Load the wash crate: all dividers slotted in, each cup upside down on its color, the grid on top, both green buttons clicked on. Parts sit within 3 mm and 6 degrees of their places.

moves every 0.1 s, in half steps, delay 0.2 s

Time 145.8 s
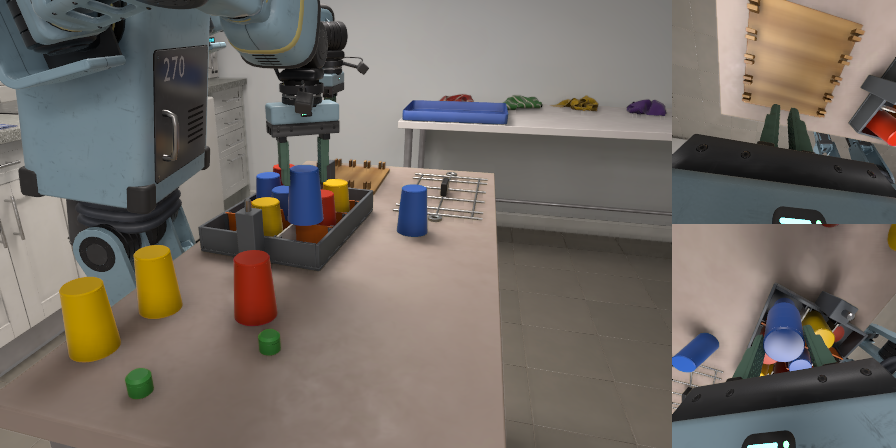C521 R485562446501600500406500466053e458483378 L495561572500600500474500403015e451488634

R500554500 L553512412
R500548500 L557512407e585490417
R500536500 L557512407e576492412
R500526500 L556512409
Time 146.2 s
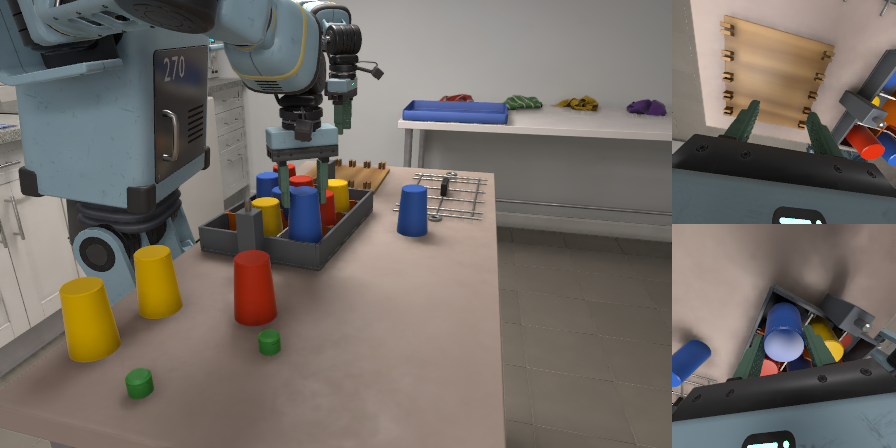C521 R485573446501600500406501467053e460489379 L505563557500600500474500403067e467486622

L557512407
R498506499500500500510 L557514407
R498502499500500500508 L559512409
L559510409501500498500
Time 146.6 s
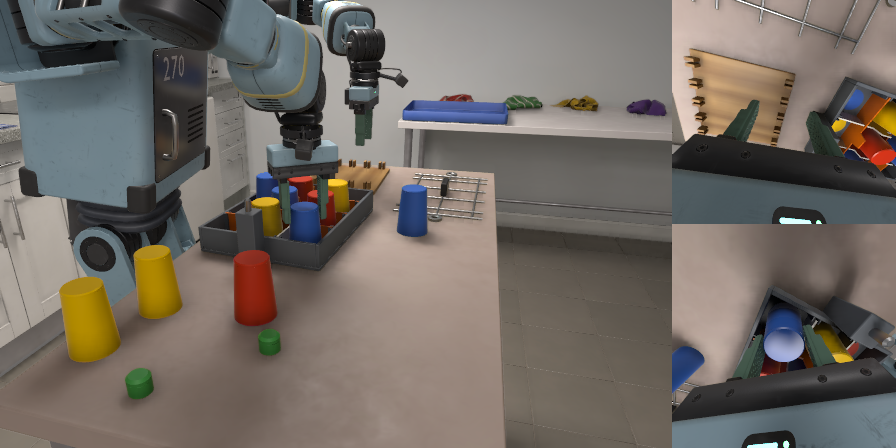C521 R485578446501600500406501466053e460492380 L517566537500600500474500403067e482486602

L560510407
R501496498 L557512407
R502482501 L557512410
R501462498 L552510417500500497500
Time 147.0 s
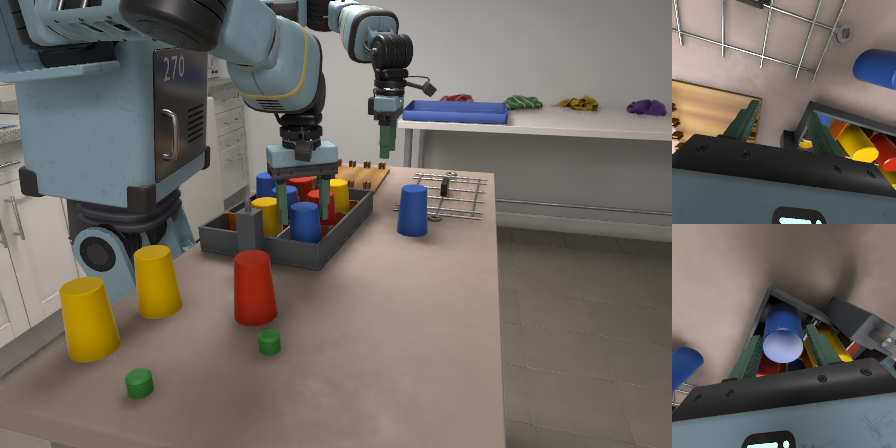C521 R485579446501600500406501466061e460492380 L529568517500600500474500403067e491491581

R497436490e482460484 L540508435
R493422477500498500500e468454473 L526504460
R482440448500494500500e446470453 L514502483
R473474421500492500506e422492437 Le499494492
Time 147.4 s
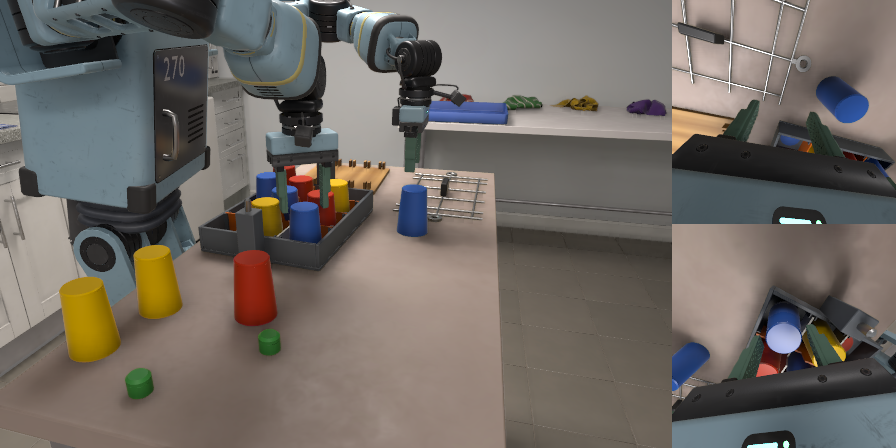C521 R485571445501600500406501467061e458488378 L540571500500600500474500403067e494496560

R466504400500490503500e407512430
R466514395500488500500e396518432
R462522392500490500500e391526441 L500502500
R464522393500490500500e388528451
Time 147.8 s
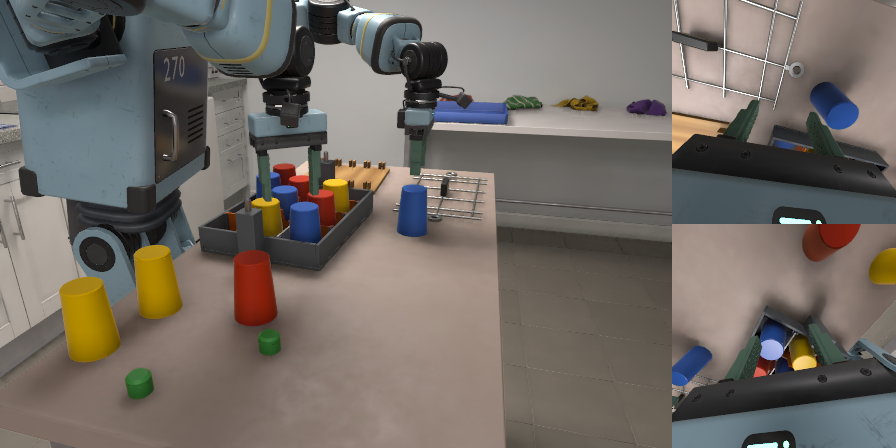C521 R480563430501600501408501461067e443485366 L542571498501600500474500403067e494496556

R466520395500490500500e385538461
R468520401499490502500e395538472
R473516423497492500500
R484510449
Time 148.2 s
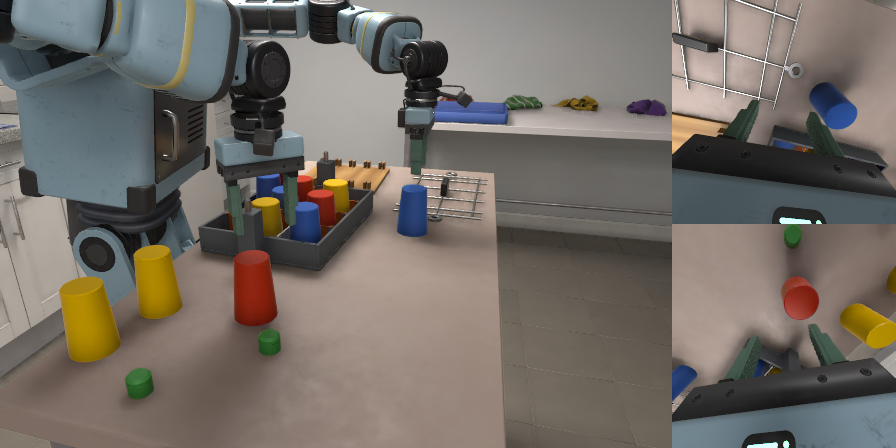C521 R473568407501600501411502454067e419491355 L542571498501600500474500403067e494496556

R493504477500498500500
hold
hold
hold
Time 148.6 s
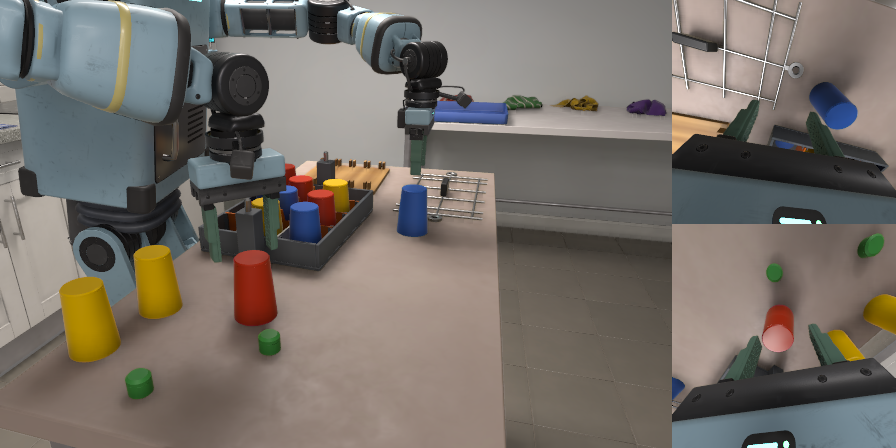C521 R468570395501600501413501451067e407495352 L542571497501600500474500403067e494496556

B499502496
B499507485
B498515470
B498523456
